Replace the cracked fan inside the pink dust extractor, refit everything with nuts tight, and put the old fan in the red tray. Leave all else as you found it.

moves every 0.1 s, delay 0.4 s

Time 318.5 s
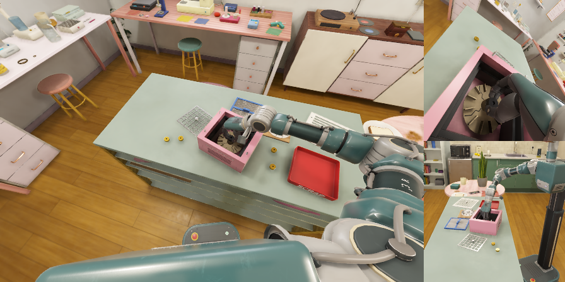C558 R521648350501600499418501557019t518527624i523558625m506563626r490541558l478541552e604578290 E495558

R499499499500448499500e468505529
R499500497499444499500m500494497r500502499
R499499498500443499500
R499499499500443499500e455497531
R499499499500442499500
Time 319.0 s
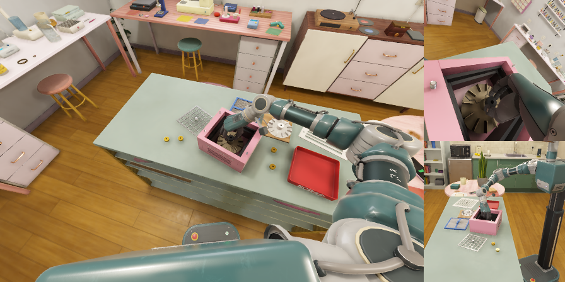C558 R522647351500600501402500479021t516526624i525563626m506562626r490542556l478542551e593579301 E495558

R500499498500442499500
R500499498501443499500e465491518
R498499498501452499500
R500499499500472499500
R501498499t498510498i498493498m500497499
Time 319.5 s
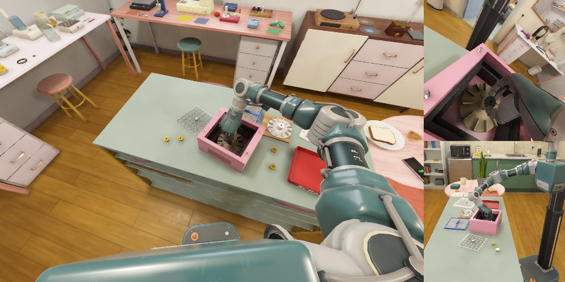C558 R523647350499600500469500405022t516525624i525562626m506562625r490543556l478542551e572577314 E495558

R501497499
R501497499t502509499i498492498
R500497499t505508499
R500498500t505506499
R500499500t505505499m500497499r500499501
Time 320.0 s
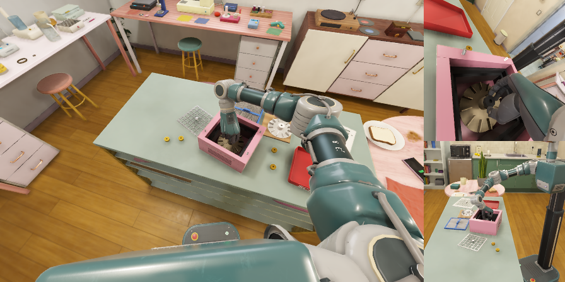C558 R523646350499600500524500403020t510527624i524564626m506560625r490543556l478542551e566575318 E495558

Rt504505499m500496499l501500501
Rt503506499i500497499
hold
Rr500501499l500500499
hold
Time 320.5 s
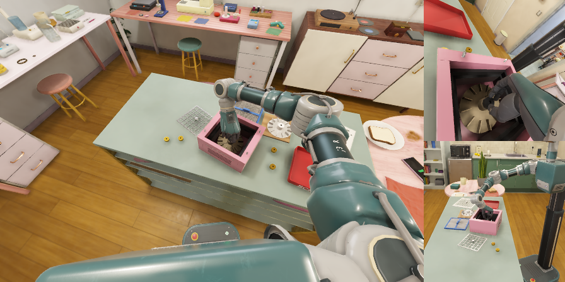C558 R523645350499600500524500403012t513531623i523558625m506560625r490543556l478542551e566575318 E495558

Rt502505499i500498500
Rt502499500i500504501m500502500r500499502l501499502
Rt501492501i501512501m500510500r500498507l501498505
Rt501488501i501516501m500514500r500498506
Rt500488501i500513500l500499503
Ri499506500r500500502l500500502
Rt500498500i499501500r500500502l500500502
Rr500500502
Rt500501500r500500502l500500502
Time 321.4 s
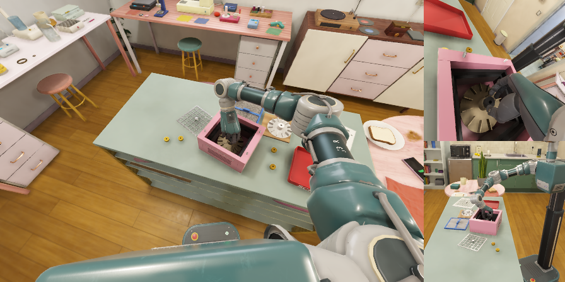C558 R523645350500600500524500403033t515523624i524571626m506571625r490541562l479540556e566575318 E495558

hold
Rr500499501
Rr500499501
hold
R499498499
R499495499
R499493499500501500500
R499494499500506500500
R499497499500514500500
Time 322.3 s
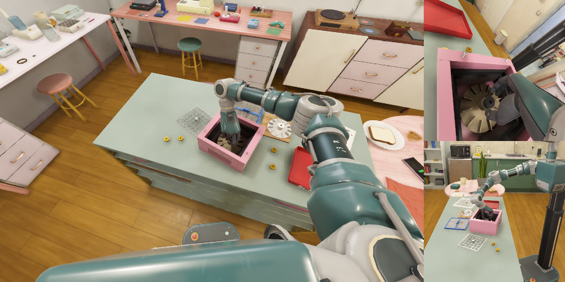C558 R523645350500600500524500403039t515520625i523574626m506574625r490540566l478540559e566575318 E495558

R499498498500523500500
R499498498500529500500
R499498499500529500500
R499499499500523500500e512500495
R499499499500512500500
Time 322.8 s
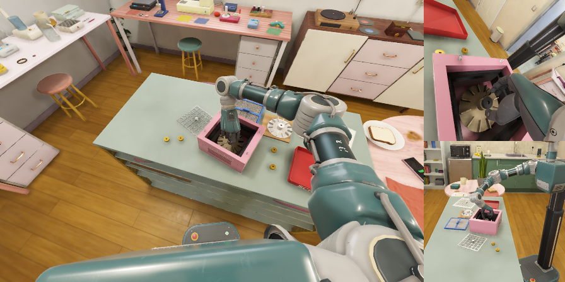C558 R523643350500600500514500401039t515520625i523574626m506574625r490540566l478540559e568574318 E495558

hold
hold
R499504499
R499507499
R499508499
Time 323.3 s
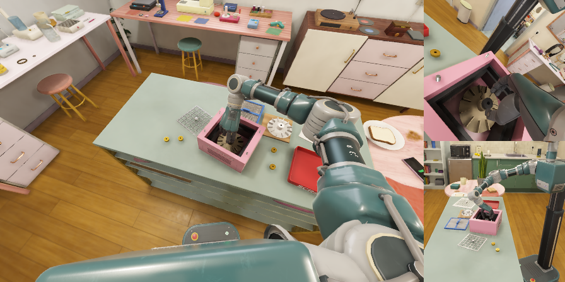C558 R522643350500600500472500404039t515520625i523574626m506574625r490540566l478540559e574575315 E495558

R499507500
R499505499
R499503498
hold
hold
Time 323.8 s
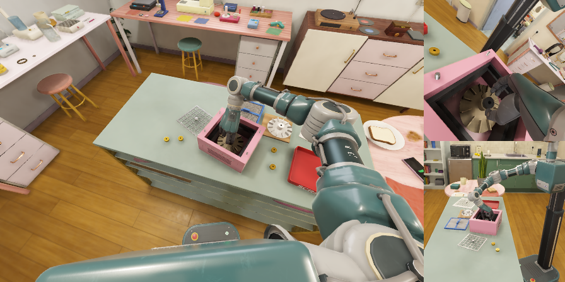C558 R522645350500600500472500404039t515520625i523574626m506574625r490540566l478540559e573576314 E495558

Rt500503500i500496500m500497500
Rt500506500i500494500m500495500
Ri500494500m500495500
Rt500500499i500494500m500495500
R499500499t500499500i500494500m500495500
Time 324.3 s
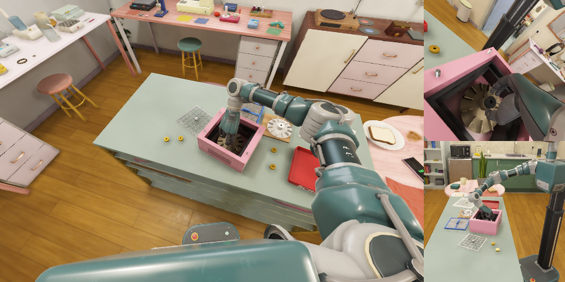C558 R522647350500600500472500404039t515520625i523573626m506574625r490540566l478540559e573577314 E495558

Ri500494500m500495500
Ri500494500m500495500
Ri500499499m500495500
Rm500495500
Rm500497500
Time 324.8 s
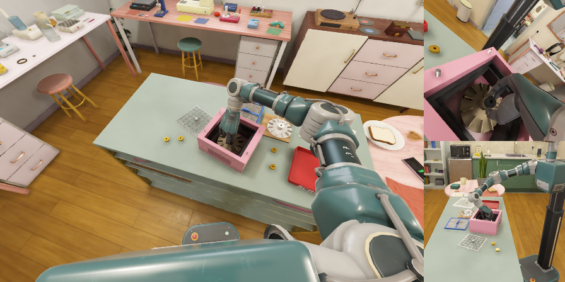C558 R522647350500600500472500404027t515522625i523563626m506565625r490540566l478540559e573577314 E495558

Rt501507499i500495499m500498499
Rt501511498i499492499m500496498r500500498l501500498
Rt501512497m499495497r500500497
Rr500500497l501500497
Ri499493498r500500497
Rr500500497l500500498
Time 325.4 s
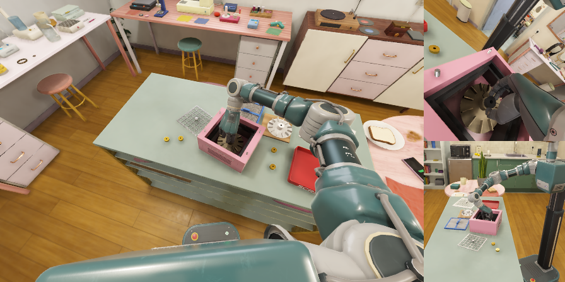C558 R522647350500600500472500404023t515523625i524562625m507561626r490540566l478540559e573577315 E495558

Rr500500497l500500498
hold
Ri499492497r500501497l500501498
R500499499500498500500
R500498499500486500500m500496499l500501498
